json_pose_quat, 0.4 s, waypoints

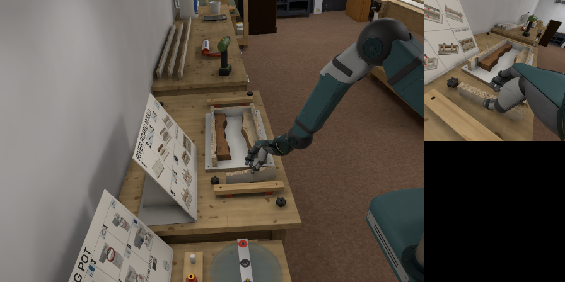R 483 432 23, -8 49 -87, 99 15 0, 31, tips 15 24 124, 24 70 126, 6 70 125. Base. Camera -433 537 732, 84 2 -54, -1 -100 -7
{"arm": {"position": [0.483, 0.432, 0.023], "rotation": [0.197, -0.630, -0.733, -0.166], "gripper": 0.031, "thumb": [0.015, 0.024, 0.124], "index": [0.024, 0.070, 0.126], "middle": [0.006, 0.070, 0.125]}, "base": [0.000, 0.000, 0.000]}

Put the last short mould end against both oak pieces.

{"arm": {"position": [0.483, 0.431, -0.008], "rotation": [0.197, -0.630, -0.732, -0.169], "thumb": [0.015, 0.023, 0.124]}, "base": [0.000, 0.000, 0.001]}
